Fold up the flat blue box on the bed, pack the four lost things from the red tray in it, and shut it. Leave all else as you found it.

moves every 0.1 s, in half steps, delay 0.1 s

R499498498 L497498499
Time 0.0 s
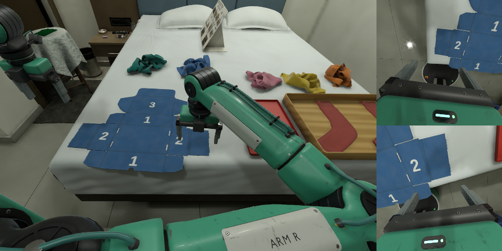C546 R509616344500600499599500488110e563573271 L387589364500600500599500489110e297547353

B499495501
B497484503
L503498497 B495469506
B493456509
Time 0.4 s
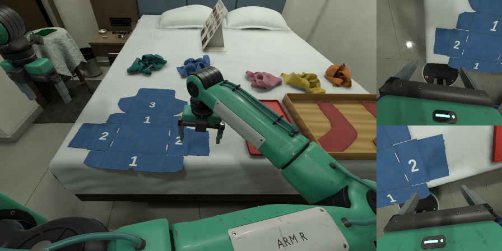C546 R514616343500600499599499489110e570573270 L392589363500600499599500490110e303547350

B491448511
B491446511
B491450510
B493459508
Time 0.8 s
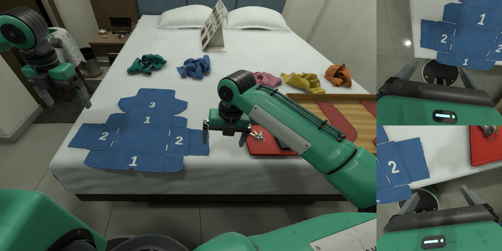C546 R534617340500600499600500493110e591573269 L412589355499600500600501493110e322547340

B495472506
B498487503
hold
hold
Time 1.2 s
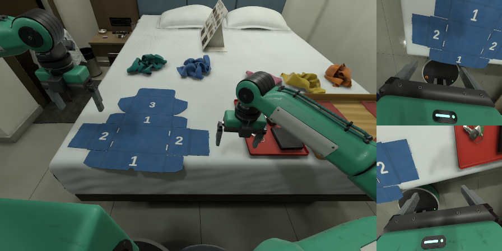C546 R540616340500600499600500494110e598573270 L417589354499600500600501494110e328547337

hold
hold
hold
R497498499
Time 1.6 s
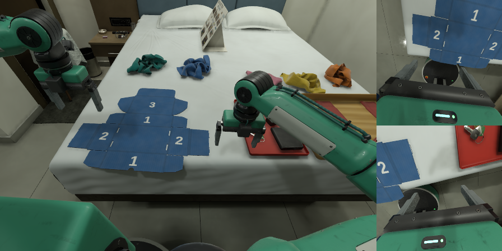C546 R540617340500600499600500494110e598573269 L418589353499600500600501494110e328547337

hold
hold
hold
R486500518500500500488 L491512516500500500488
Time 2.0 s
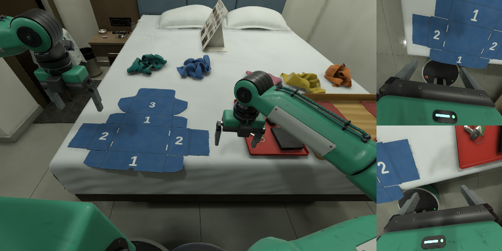C546 R540617340500600499600500494110e598573269 L417589354499600500600501494110e328547337

R470502544500500500463 L481530540500500500463
R451506573 L471550563
R440508590501500497471 L464560578502500499460
R436508595 L460566584503500501475
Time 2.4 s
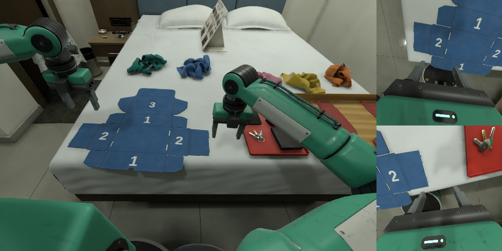C546 R530618355500600499600500494052e590579287 L412599367499600499600501494052e325553336

R436506595502500499472 L460564584503500501471
R436508595502500499500 L462564583e501528502
R436510595502500499473 L463566583503502501473e509528507
R435518594 L467572581e517530511
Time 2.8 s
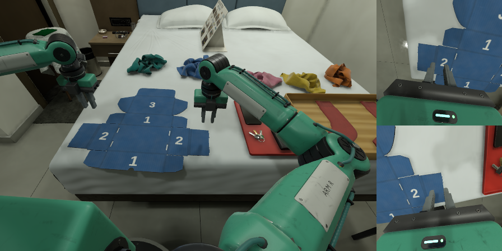C546 R517621376501600499600499494002e575583308 L403614385498600500600502493002e326560337

R438532584e425510572 L474578572
R456546553502500499500 L491574544
R476552520 L508562514
R489544500 L513544499
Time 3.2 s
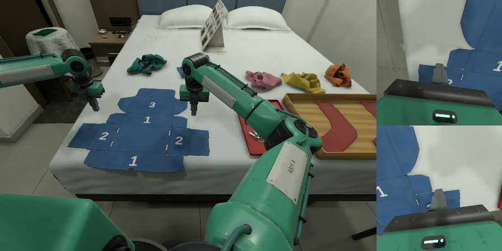C546 R506630389502600499600498494000e564586318 L401630396498600500600502493000e329567339

R493528498 L507526497
R497514499502500499500 L503512497
hold
hold
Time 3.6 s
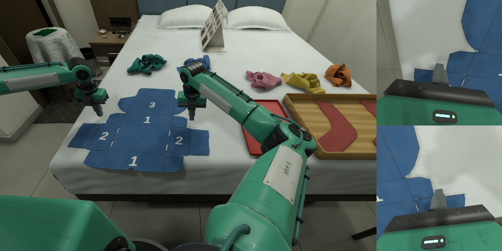C546 R506634389502600500600498494000e563588318 L401635396498600500600502493000e330569339

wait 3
R499496498 L501496497
hold
R501496497
hold
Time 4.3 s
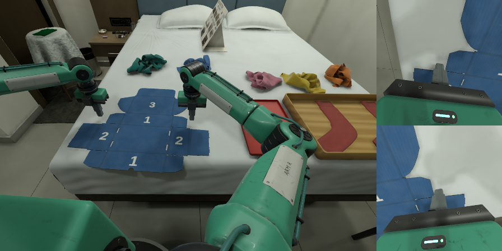C546 R506634389502600500600498494000e563588317 L402634395498600500600502493000e330569339

R499498498
R499502498 L500500500
R499522498 L501518502
R499540498 L504536505
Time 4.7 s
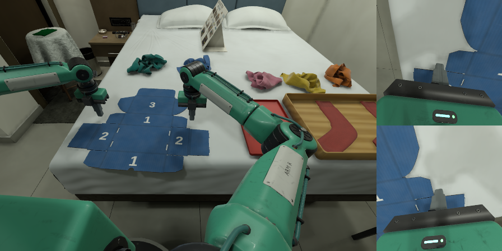C546 R506635389502600500600498494000e563589317 L402635396498600501600502493000e330570339

R497536499 L505534502
R497522499 L503522501
R497512497 L501514497
R497510499 L499512498
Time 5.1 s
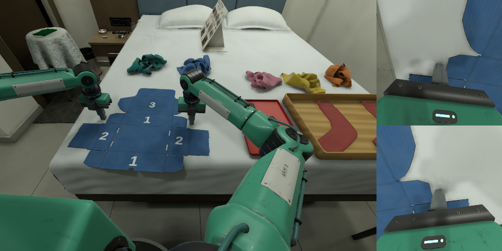C546 R505642389502600500600498494000e563591317 L403641397498600500600502493000e332573339

hold
hold
R490504497 L507506495
R484500498 L514502492
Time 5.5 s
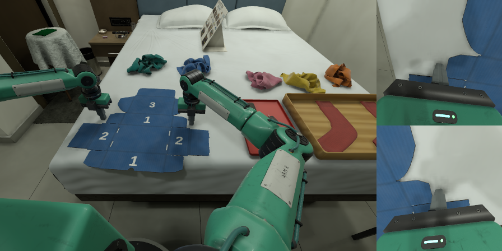C546 R505642389502600500600498494000e562592317 L403641397498600501600502493000e332573340

R480500497 L521500492
R482498498 L519498495
R489492498 L513494495
R493484498500500500500 L507486497500500500500
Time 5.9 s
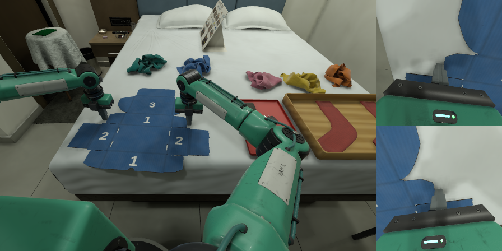C546 R503642389502600500600498494000e561592318 L405641396497600500600503493000e334573340

R489468498500500494500 L509468496500500506500
R482454498501500485500e479470528 L516452496501500515500e532466516
R476450499499500481500 L524448495503500518500
R474456499499500485500 L525456497501500515500
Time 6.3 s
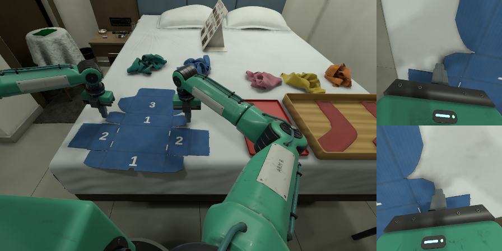C546 R501635389511599499599489493000e557586323 L407634396489599501599511494000e339566343

R499488498500500500500 L499488498500502500500
R526520496501500515500 L472520500499500485500
R529544497502500521500 L470544501498500479500
R516552498501500519500 L482552498499500481500
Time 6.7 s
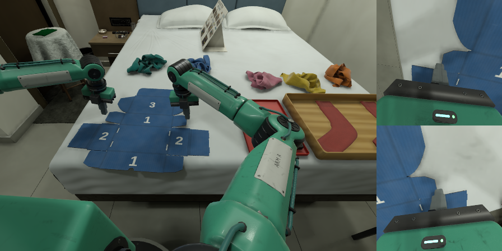C546 R503635389509600499599491493000e560588320 L405634396491600501599509494000e334569341

R507534497502500512500 L491536499499500487500
R504510499
hold
hold
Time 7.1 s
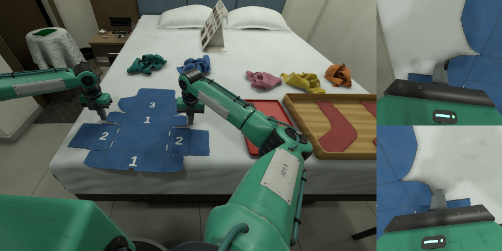C546 R504641388502600500600498493000e562591317 L403640396499600500600501493000e332573340

R491498499499500503500 L507498497
R484494498 L516494496501500497500
R484480498501500502500 L516480498
R485466499 L514466497499500498500e512482508
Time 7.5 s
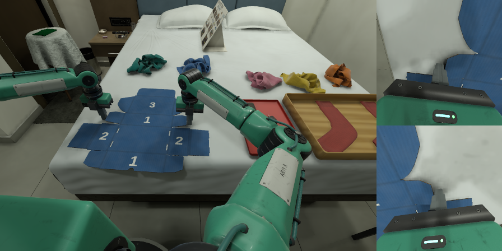C546 R502640388500600500600500493000e561591318 L406639396500600500600500493000e333572340

R477456500 L522456496
R466454500 L533454496
R453458501500500504500 L547458495500500496500
R442464501499500509500e471490524 L557466493499500492500
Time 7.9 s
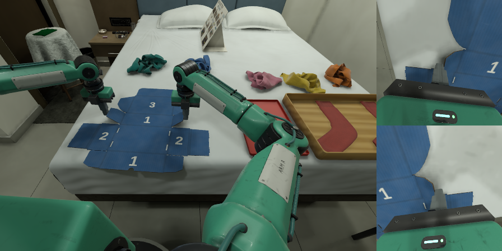C546 R497631389500600500600500493000e558588322 L411630395500600500600500493000e336568342

R434480502502500516500e476500516 L565480492498500484500
R431496503503500525500 L568496493499500475500
R435514504502500527500 L566514494498500473500
R441530503502500527500 L560528494498500473500
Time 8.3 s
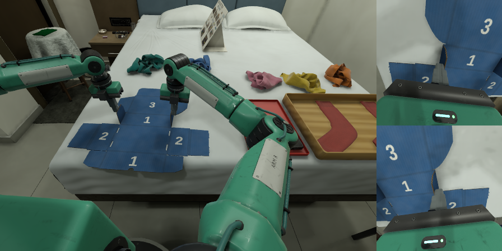C546 R482628390486599501599514493000e553591324 L426627394515599499599485494000e341571344

R454540503502500527500 L545538495500500472500
R466544500502500527500 L533542496498500473500e494546490
R480538499502500516500 L520538497498500484500e500530494
R489530498 L512530498
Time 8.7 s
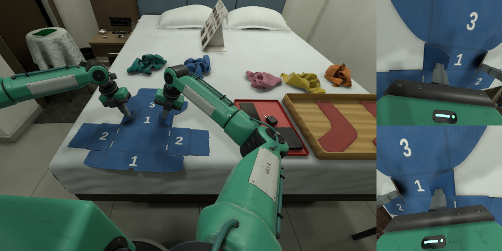C546 R473637390467594502594534493000e552599321 L435636394533594498594467494000e341580342

R495522498 L506522498
R499510498499500498500 L499510498501500502500
R512476498497500486500 L487476499501500513500
R530438495496500474500 L468438500502500527500
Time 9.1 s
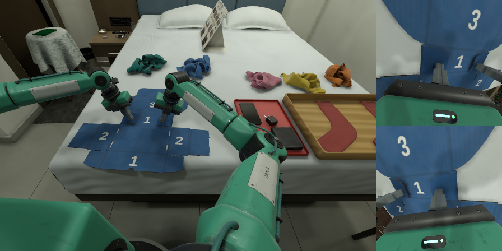C546 R473639391468595502594533493000e551598322 L435638394533595498594467494000e342579343

R551424493498500467500 L449424501502500533500
R565434492499500464500 L434434502503500535500
R573450493499500468500e517448506 L427452505503500531500e492448501
R572464487498500477500 L426464498501500525500e481460495
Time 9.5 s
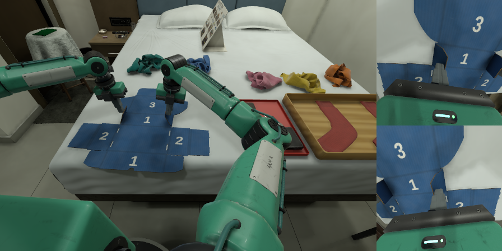C546 R484625390492600501599508493000e554586325 L423624395509600500599491494000e340566344

R552488452499500487500 L440488461e459484484
R530512418500500494500 L456512420500500504500e440502472
R522522401 L462522403
R521522400 L464520402501500502500
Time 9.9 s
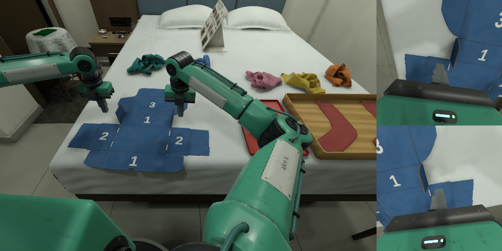C546 R495624377501600500600499493000e565586316 L411624383500600500600500494000e328565338

R521524400 L466524402
R519524400 L465524404
R519524398499500498500 L465522404498500501500e452510465
R519522400 L466522406e457508465
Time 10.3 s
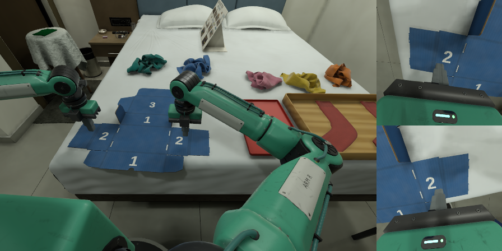C546 R500630355501600500600499493000e576589303 L404629362499600501600501494000e316567330

R518518418 L472518421e465504471
R513514439 L479512440e476508477
R508510458 L487508460e486506486
R503506473 L491506476
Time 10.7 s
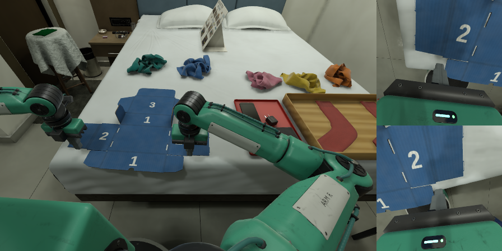C546 R503633339502600500600498493000e583590294 L398632347499600501600501494000e309569324

L496502489
R500498496 L499498496
hold
hold
R491516499e494504507 L510516498
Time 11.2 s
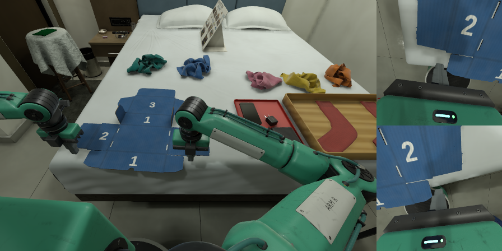C546 R504634337502600500600498493000e583590293 L397633345499600500600501494000e309569324

R483532500e489512511 L516532498
R485534501 L515534499
R491526499 L509526496
R492514497 L507514497
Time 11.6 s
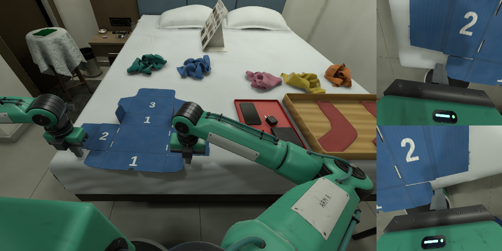C546 R501640337502600500600498493000e582593295 L400639345499600500600501494000e312572326

R493506498 L507508497
R489502500 L510502498
R489498500 L512498498
R493492498 L508494499
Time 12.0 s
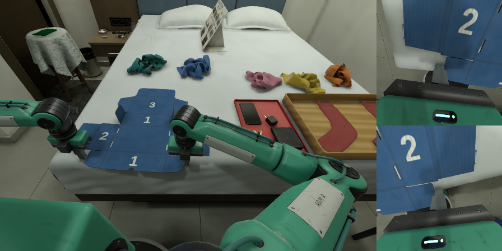C546 R499642337502600500600498493000e580594296 L402641344498600500600502494000e313573327

R493484498500498500500 L506486498501500502500
R489468498500498494500 L507468497501500508500
R485456499499500485500e474474549 L514454497501502515500
R477452500499500481500e465458565 L523452498502502516500
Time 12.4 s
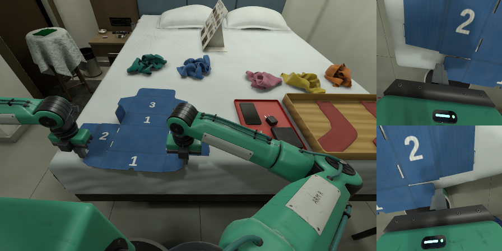C546 R498637337507600499600493493000e577591302 L403636344493600501600507494000e317570331

R477458500500500483500e467454560 L523460498501500515500
R501488497499500498500e505466509 L497488499501500502500
R529520497501500515500e541482456 L473518502499500487500
R528542495502500521500 L470542501498500479500
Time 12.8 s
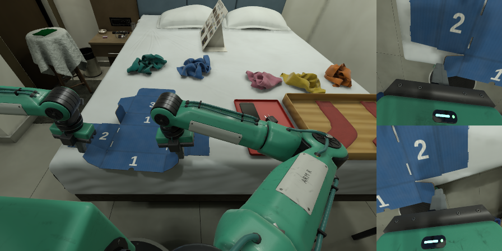C546 R498633337513599499599487493000e578584304 L404632344487599501599513493000e318568332

R516550496503500520500 L482552498498500479500
R506534500502500512500 L493536498499500487500
R503512501
R502500499
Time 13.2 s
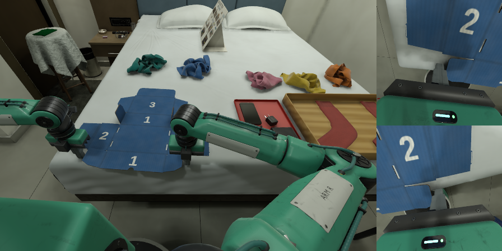C546 R501641337502600500600498493000e583586297 L400640344498600500600502493000e312573326

L499498498
hold
hold
R489496500501500502500 L506498500501500497500
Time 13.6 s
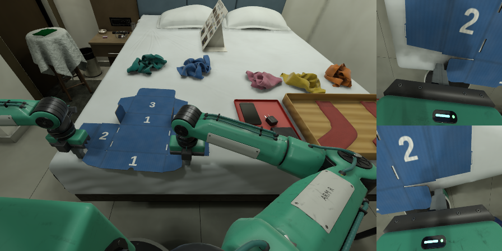C546 R501641337502600500600498493000e583586296 L400640344498600500600502493000e312573326

R481494501500500504500 L513494501
R481482501 L515482501499500498500
R485468499 L515466499
R478456498 L521456498e515478516
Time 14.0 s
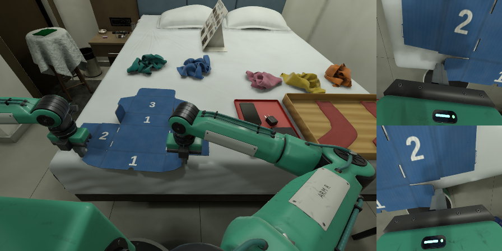C546 R497637337500600500600500493000e581586299 L403636345500600500600500493000e313572327

R466454500 L533454496e526476524
R453458501501500504500 L545458495500500496500e532482526
R441466502502500510500 L558466495500500489500
R432480503500500517500 L566480494499500481500
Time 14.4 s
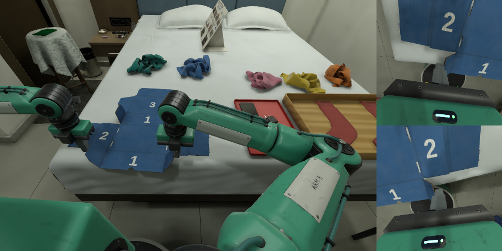C546 R488628338497600500600503493000e576585307 L413627344503600500600497493000e320568333

R431494503501500525500 L568496493498500477500
R434514502502500527500 L565514492498500473500
R441530503502500527500 L562528493499500470500
R454538503503500529500 L547538495497500471500
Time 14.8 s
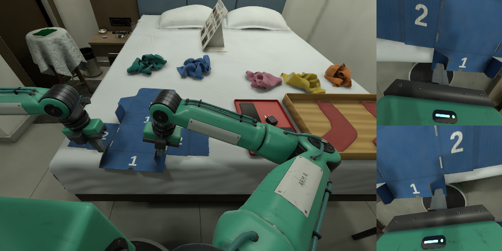C546 R474631339478598501597522493000e572591308 L427630343522597499597478494000e323575334

R467542502504500526500 L533540496499500475500
R480538499502500516500 L520536497501500485500
R489532498 L511532496
R495524498e496506500 L506524498e504508500
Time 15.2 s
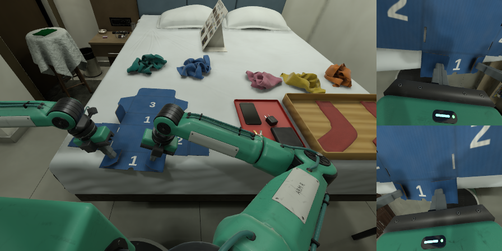C546 R469639339466594502594534493000e573598304 L432638343534594498594466494000e322583332

R499512498501500497500 L499510498
R512478498499500485500 L487476499499500513500
R530440495496500474500 L468438501500500528500
R551424493496500467500 L448426503502500533500
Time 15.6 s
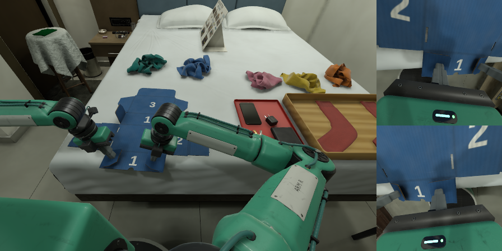C546 R472634339475597502597525493000e571593308 L429633343525597498597475493000e324577334

R565434492497500465500 L432436503503500535500
R573448493499500468500 L424450504503500531500
R578464498499500475500 L422464509501500525500e471456486
R586492518499500485500 L418492532502500516500e459476473
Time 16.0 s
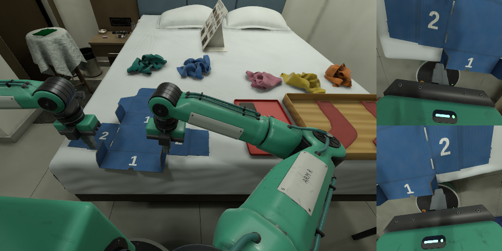C546 R487623338498600500600502493000e575582308 L413622344503600500600497493000e321565333

R594516543500500494500 L413516557e446498459
R598526554499500496500 L410528567
R597528552 L411528569501500502500
R597528552e532490455 L411528569
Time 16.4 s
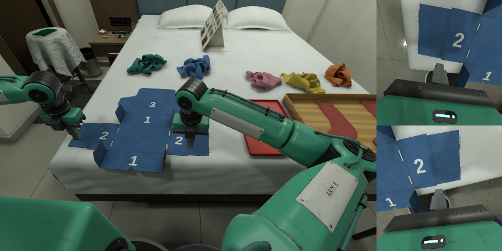C546 R508628349501600499600499493000e584581297 L394627358500600500600500493000e309566324

R595526551501500497500 L416526565501500502500
R579520544 L428522553
R559518531 L445518541501500502500
R540510519 L463510527
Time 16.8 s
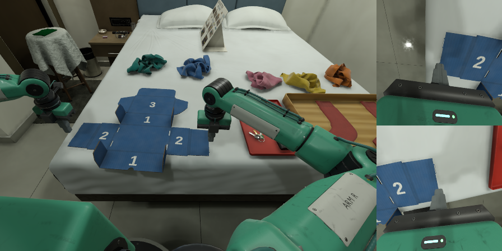C546 R526633359501600499600499493000e588579291 L378632370499600500600501493000e303568318

R524504512 L478504515
R511502506 L490500506
hold
R499498498
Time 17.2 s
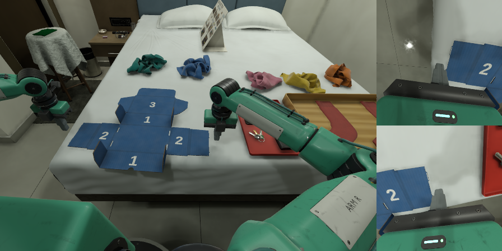C546 R529634361502600500600498493000e588579290 L375633373498600500600502493000e302568317

hold
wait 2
R489516500 L510516498
R480532499 L516532498e517508517
R485534499 L515534499
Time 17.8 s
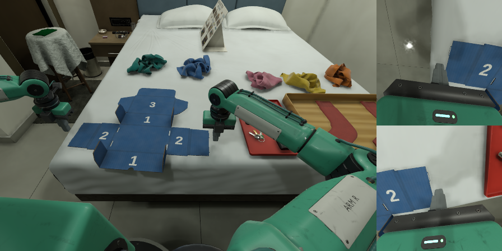C546 R527638361502600500600498493000e587581291 L377637372498600500600502493000e304569319

R491524499 L510524498
R491514499 L507516497
R491508499 L506508498
R491502499 L509502496
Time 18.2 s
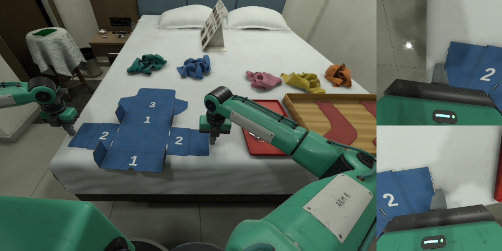C546 R525642361502600500600498493000e586583292 L378641373498600500600502493000e305570320

R489498498 L512498498
R491494499499500498500 L510494498501500502500
R491484499500500496500 L508484499500500506500
R487462499499500481500 L512462498503500518500
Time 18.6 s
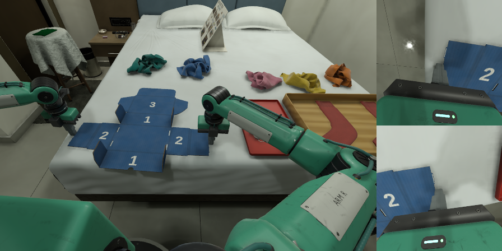C546 R525641361505600499600495493000e585583294 L379640373495600500600505493000e307570321

R480444499498500467500 L520444497503502531500
R468440500498500462500e452466576 L530440495502502538500
R460444501497500460500e444450584 L535444495503500542500
R451450502497498460500e431440589 L545452495505500541500e592456567
